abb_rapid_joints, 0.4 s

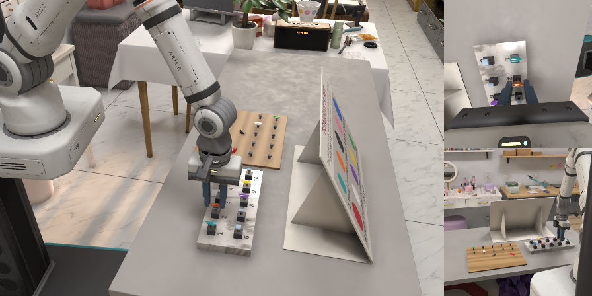R joints 19 40 110 0 30 -104, 539 -163 71, 0 0 -100, -100 9 0, 24. Torso joints 543. Base. Camera 606 -848 699, -6 82 -57, 100 9 1
MoveAbsJ [18.8,40.0,109.8,0.1,30.0,-104.0], vmax, fine, tool0;
g_MoveTo 24.2;
Set_torso [542.6];
Set_base [0.0,0.0,0.0];

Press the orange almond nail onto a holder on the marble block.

MoveAbsJ [18.8,41.8,109.4,0.1,28.6,-104.0], vmax, fine, tool0;
g_MoveTo 14.7;
Set_base [-0.1,0.0,0.0];
